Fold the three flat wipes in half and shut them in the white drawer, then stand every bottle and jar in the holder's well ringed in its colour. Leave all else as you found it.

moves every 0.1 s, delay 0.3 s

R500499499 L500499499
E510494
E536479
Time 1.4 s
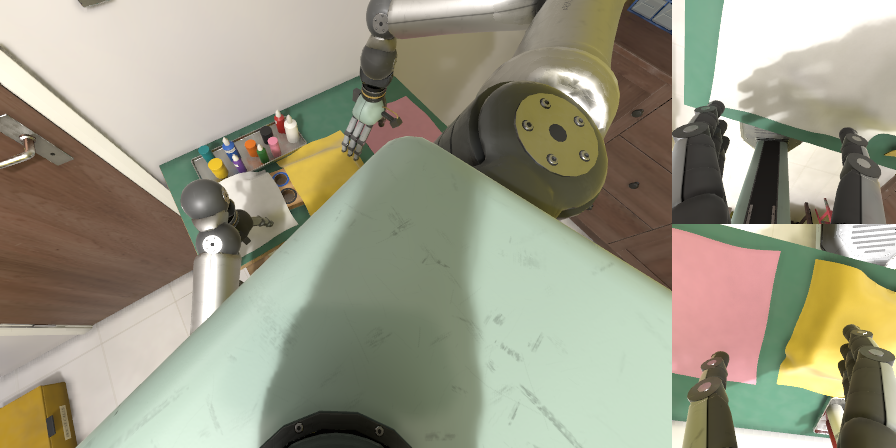C567 R520648386500600500434500425126t500425645i523574647m500574647r477574647e581549357 L440660306500600499566500575126t500576645i523426647m500426647r477426647e443630221 E452567

E567460
E591446
E594443
E576454
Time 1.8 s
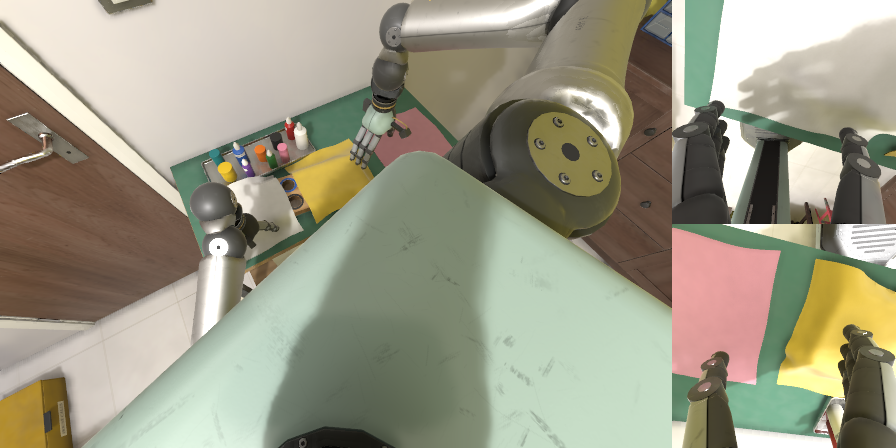C563 R538649381500600500425500434126t500425645i523574647m500574647r477574647e595550344 L449661312500600499575501566126t500576645i523426647m500426647r477426647e441631227 E459563

E546472
hold
hold
hold
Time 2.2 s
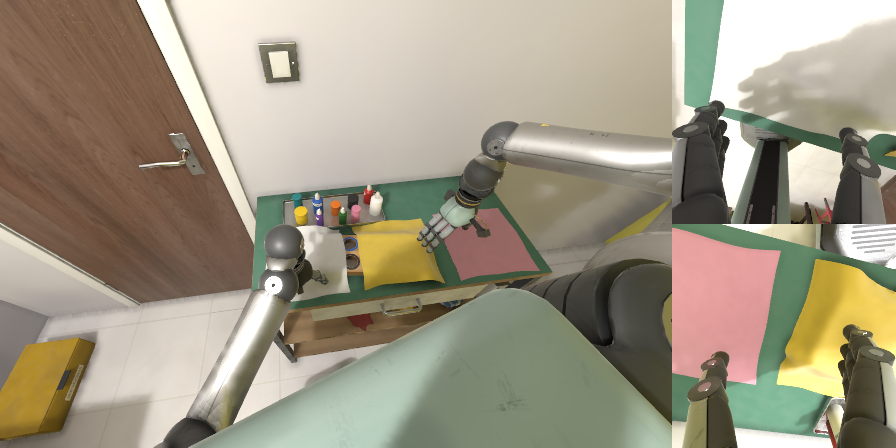C551 R584652355500600500407500463126t500425645i523574647m500574647r477574647e626553302 L477664320500600499593501537126t500576645i523426647m500426647r477426647e441634243 E478551

hold
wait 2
R499490499t500502500i500498500m500498500r500498500 L499490500505500499500t500497500i500503500m500503500r500503500
R498482499t500503502i500498501m500498501r500498501 L498481501510500498500t500496502i500502501m500502501r500502501
R497476499t500512504i500494502m500494502r500494502 L497475502512500497500t500487504i500506502m500506502r500506502
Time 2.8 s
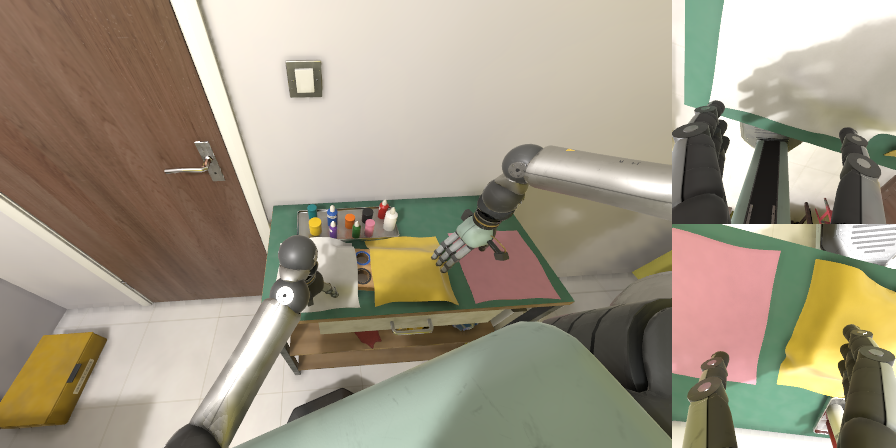C550 R587652353500600500406500466126t500425645i523574647m500574647r477574647e627553298 L479664321500600499594501534126t500576645i523426647m500426647r477426647e441634245 E480550

R496474500t500502500i500498500m500498500r500498500 L497473502514500497500t500498500i500502500m500502500r500502500
R495476501t500502498i500497499m500497499r500497499 L497474502513500498500t500498498i500503499m500503499r500503499
R495481501t500500497i500497498m500497498r500497498 L496478501511500498500t500500498i500503499m500503499r500503499
R495486502500499500500i500497499m500497499r500497499 L496482500508500498500i500503499m500503499r500503499
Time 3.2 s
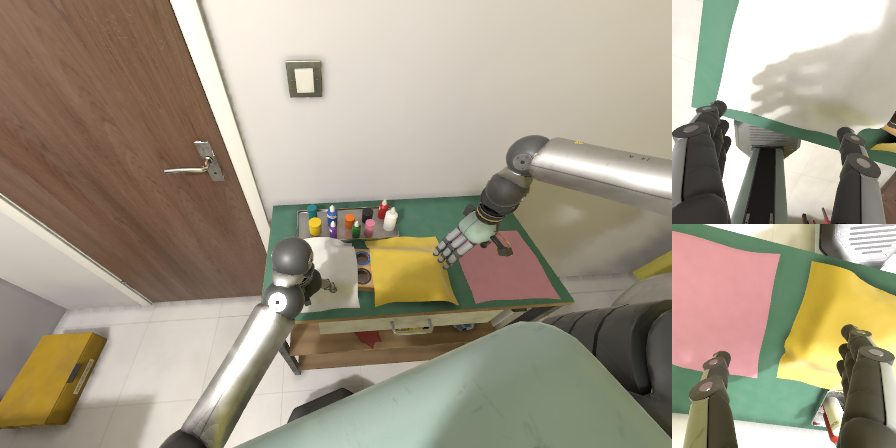C550 R587644353500600501406500466122t500430647i523570648m500570648r477570648e628552297 L479656323503599513594492534122t500569647i523430648m500430648r477430648e436635242 E480550

R494490502500498500500t500502499i500496499m500496499r500496499 L496486498506500499500t500498500i500504500m500504500r500504500
R491491501500496500500t500503500i500495500m500495500r500495500 L495488498505500499500t500497500i500504500m500504500r500504500
R488491501500495500500t500504500i500495500m500495500r500495500e495492509 L493488498504501499500i500504500m500504500r500504500e498500498
R487491502500493500500t500504500i500495500m500495500r500495500e494490510 L492488497504500499500t500497499i500504500m500504500r500504500
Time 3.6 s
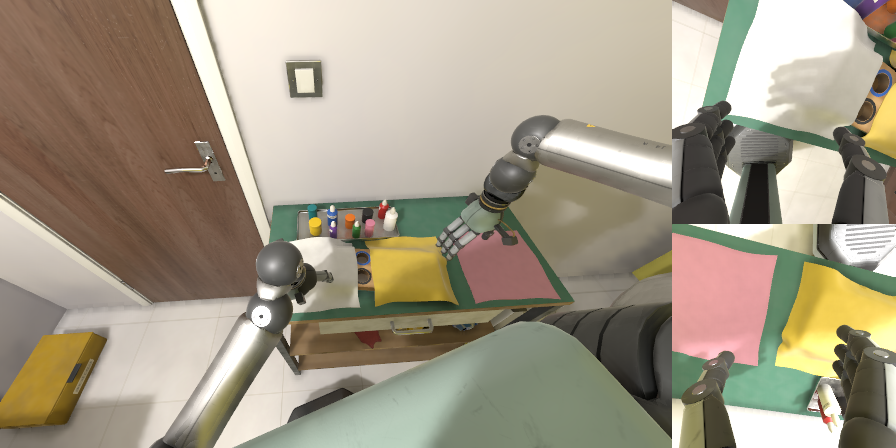C550 R585637354499600501406500465116t500432645i523566647m500566647r477566647e628551298 L478647324506596528593485532116t500568646i523434647m500434647r477434647e432635240 E480550

R485491503500491500500t500503500i500495500m500495500r500495500 L491489497504500499500t500497499i500504500m500504500r500504500
R483494501500489499500t500503500i500496500m500496500r500496500 L490489497504500499500i500504500m500504500r500504500
R482493502500488500500t500503500i500496500m500496500r500496500 L490489497504500499500t500497500i500504500m500504500r500504500
R481493503500488500500t500504499 L489490497504500500500t500496500i500504500m500504500r500504500
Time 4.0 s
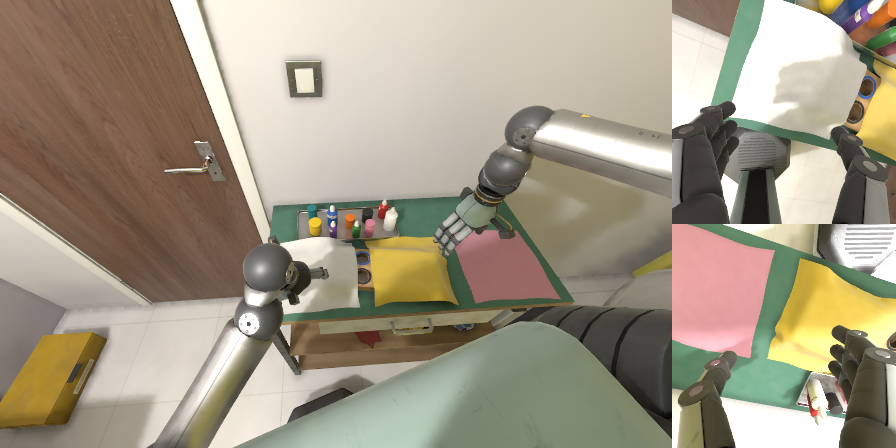C550 R580634355499600500410500456106t500436645i523560646m500560646r477560646e625548302 L475642323507594534593481531108t500565645i523439647m500439647r477439647e429636238 E480550

R479493503500487500500t500504499i500496500m500496500r500496500 L489490497504500500500t500496500i500504500m500504500r500504500
R478494503500485500500t500504500 L488491497504500499500t500496500i500504500m500504500r500504500
R477494503500484500500t500504500i500496500m500496500r500496500 L487491497504500499500t500496500i500505500m500505500r500505500
R476494503500483500500t500504500 L487491497503500500500t500496500
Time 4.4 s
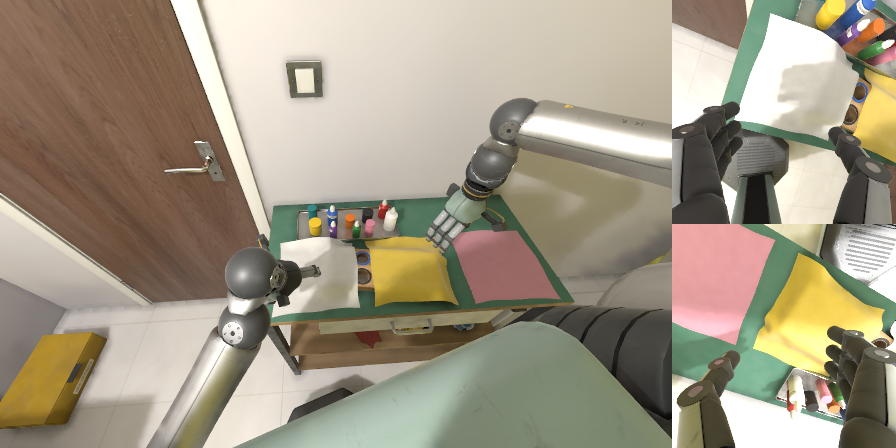C550 R573632357500600500418500443099t500439645i523556646m500556646r477556646e622546306 L471638323508592539593479530101t500562645i523443647m500443647r477443647e427636237 E480550

R476494503500482500500t500504500i500496500m500496500r500496500 L487491497503500500500t500496500i500504500m500504500r500504500
R476495504500482500500t500504500e484489516 L487492496503500499500t500496500i500503500m500503500r500503500
R475495504500482501500t500504500i500496500m500496500r500496500e482488516 L486492496503500499500t500496500i500504500m500504500r500504500
R475494503500482501500t500504500 L486492497503500500500t500496500
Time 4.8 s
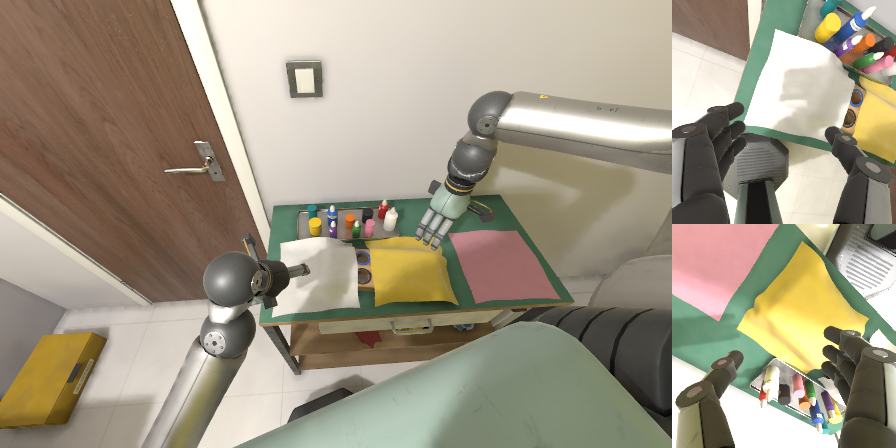C550 R562629359500600500436500423090t500444645i523552646m500552646r477552646e615541315 L465634322509589544593477528091t500557645i523448647m500448647r477448647e425636233 E480550

R475495503500482500500t500504500i500496500m500496500r500496500 L487493497502500500500t500496500i500504500m500504500r500504500
R475496504501482500500t500504500 L487493496502500500500t500496500
R476496504500483500500t500504500i500496500m500496500r500496500 L487493497502500500500t500496500i500504500m500504500r500504500
R476495503500483500500t500504500 L487493497502500500500t500496500
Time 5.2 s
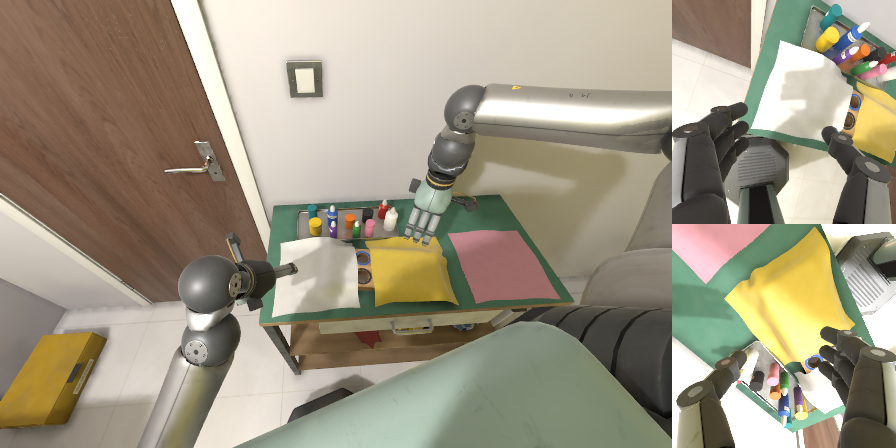C550 R552627361500600500460500408083t500447645i523548646m500548646r477548646e608537322 L459631321510587548593474527083t500553645i523452647m500452647r477452647e425637229 E480550

R476496503500483500500t500504500i500496500m500496500r500496500 L488494497502500499500t500496500i500504500m500504500r500504500
R477496503500483500500t500504500 L488495497502500499500t500496500
R479496502500483500500t500504500i500496500m500496500r500496500 L488495497502500500500t500496500i500504500m500504500r500504500
R480497502500485500500t500504500 L489495497502500500500t500496500
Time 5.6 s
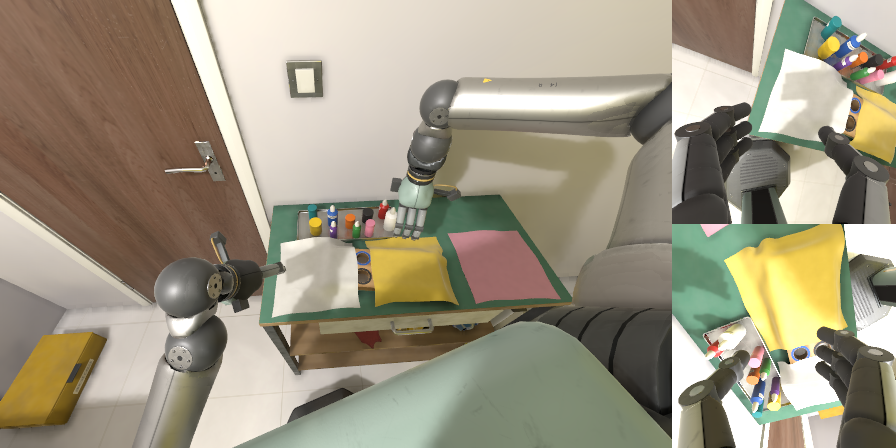C550 R541626363500600500486500401075t500451645i523544646m500544646r477544646e599534327 L454628320510586550593473526076t500549645i523456647m500456647r477456647e427637227 E480550

R481497502501486500500t500505500i500496500m500496500r500496500e483493508 L489495497502499500500t500496500i500504500m500504500r500504500
R483497502501487501500t500505500 L490495497t500495500
R483496502500488501500t500505500i500497500m500497500r500497500 L491495497502500500500t500495500i500504500m500504500r500504500
R485497501500489500500t500513499i500493500m500493500r500493500 L493496497t500495500
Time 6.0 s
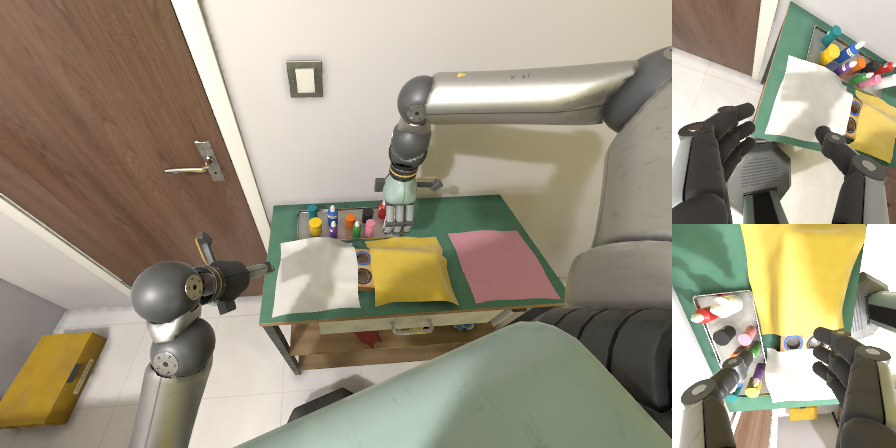C550 R533625365501600500507500400068t500455645i523541646m500541646r477541646e594532331 L450626320511584552592472526069t500546645i523459647m500459647r477459647e428638226 E480550

R487498501500491500500t500502500i500497500m500497500r500497500 L493497498501500500500t500495500i500504500m500504500r500504500
R489498501500492500500t500503500i500497500m500497500r500497500 L494497498501500500500t500498500i500501500m500501500r500501500
R492497500500494500500 L496497498t500493499i500504499m500504499r500504499
R496498499 L497498498t500499500i500501500m500501500r500501500
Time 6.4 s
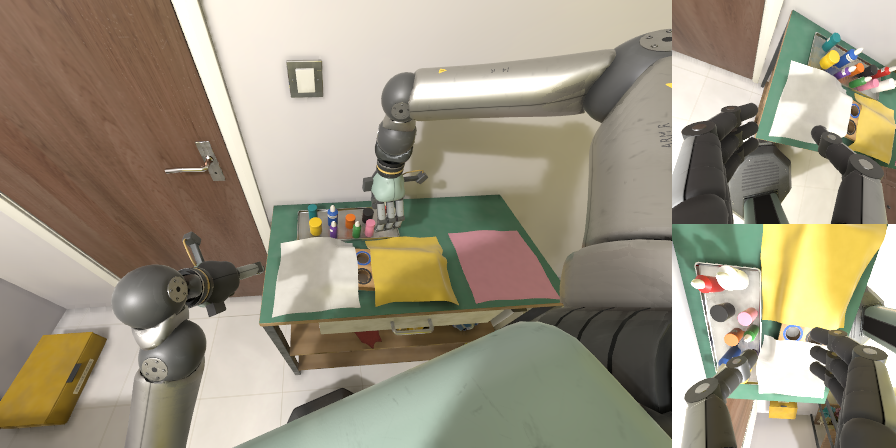C550 R526624366500600500527500404054t500463645i523536646m500536646r477536646e586530334 L446624319511583555592471525059t500540645i523463647m500463647r477463647e429638224 E480550

Lt500497500i500502500m500502500r500502500
R500499499 L500499499t500500501i500500501m500500501r500500501
hold
hold
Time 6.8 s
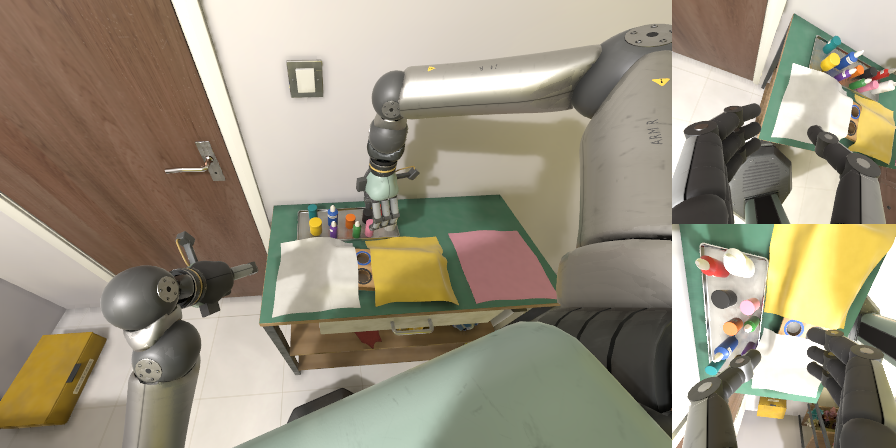C550 R523623366500600500534500406053t500464645i523535646m500535646r477535646e585529334 L444624319511583555592471525053t500536645i523466646m500466646r477466646e429638224 E480550

hold
R499498498 L499499498
Lt500500499
hold
L500499498
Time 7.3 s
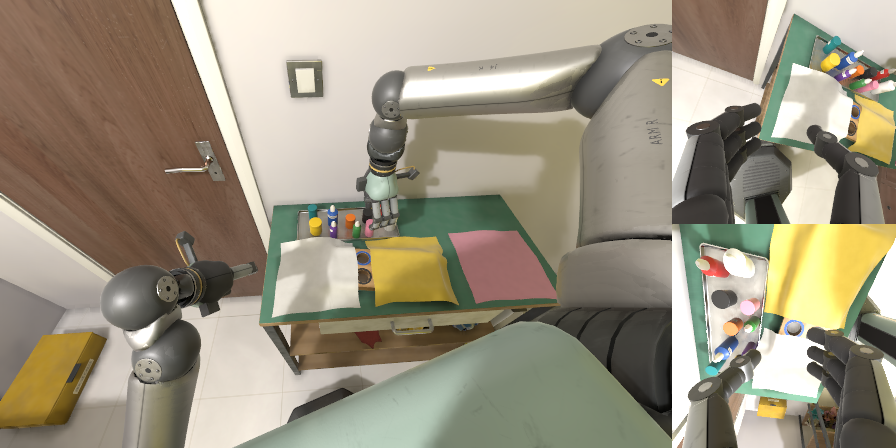C550 R523623367500600500534500406053t500464645i523534646m500534646r477534646e585530334 L444623319511583555592471525053t500536646i523466647m500466647r477466647e429638224 E480550

R500499498
hold
L500499499
L500497501502502502500
L501494505504505505500
L502489508506508509500
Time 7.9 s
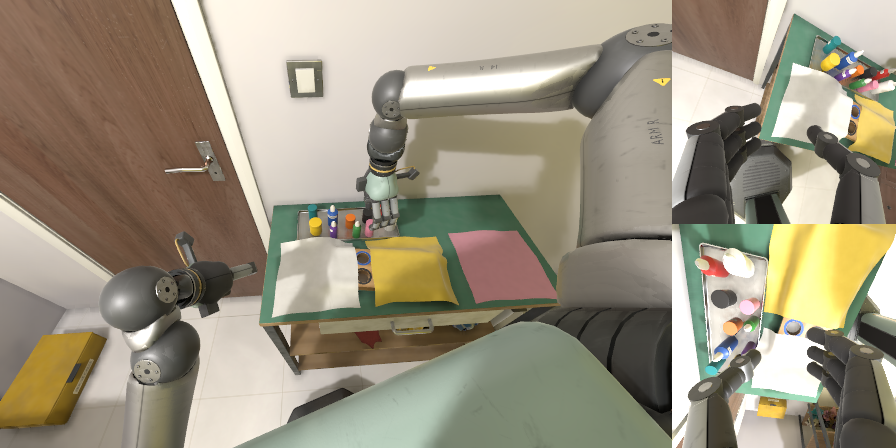C550 R523623366500600500534500406053t500464645i523534646m500534646r477534646e585529334 L444623319511583555592471525053t500536645i523466647m500466647r477466647e429638224 E480550

L503485512508511513500
R499499499 L505481515510515517500
L508477517512518521500e480494517
L512473518514521524500e475491519
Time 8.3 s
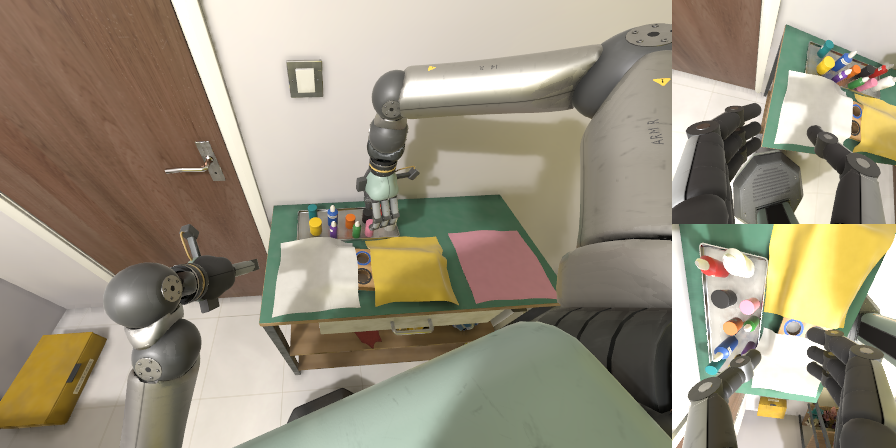C550 R523623366500600500534500406053t500464645i523534646m500534646r477534646e585529334 L445620322508580560597479515053t500536645i523466647m500466647r477466647e428637226 E480550

L516470519516524528500e474489520
L520470518517526531500e475487520
L526469515517528535500e474485522
L530470512518530537500e473482523
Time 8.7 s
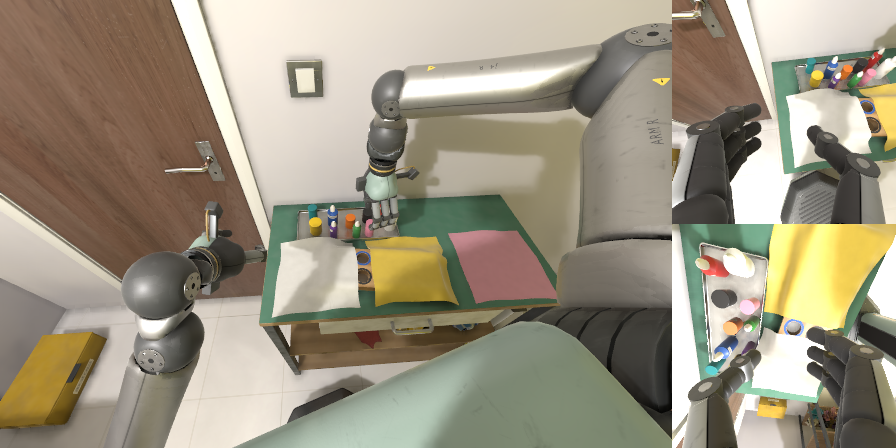C550 R523623366500600500534500406053t500464645i523534646m500534646r477534646e585529334 L450608332502567574596519481053t500536645i523466647m500466647r477466647e415633235 E480550

L533474509518531539500e472479521
L536480504517531541500e472476520
L537488499517532543500e472473519
L536497494516533545500e472472516
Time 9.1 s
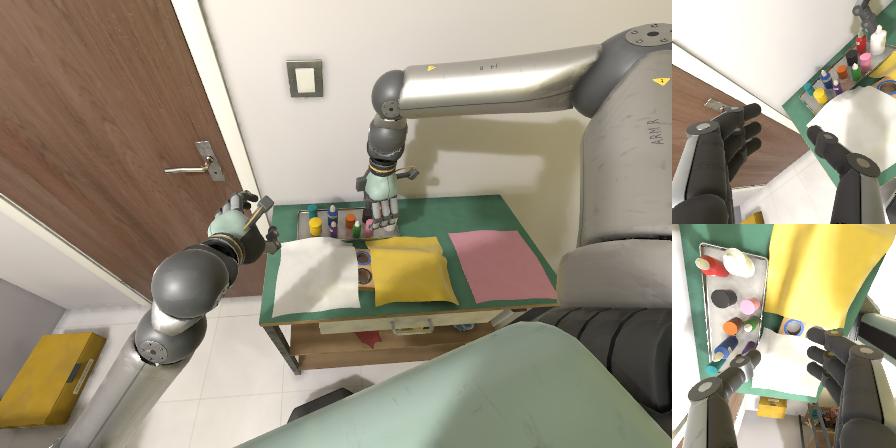C550 R523623366500600500534500406053t500464645i523534646m500534646r477534646e585529334 L462595338506547588555572458053t500536645i523466647m500466647r477466647e400623246 E480550

L533507490515533547500e473470513
L528517486514533547500e472466511
L519527484512532547500e472464508
L509534482510531547500i500500499r500500499e473461506
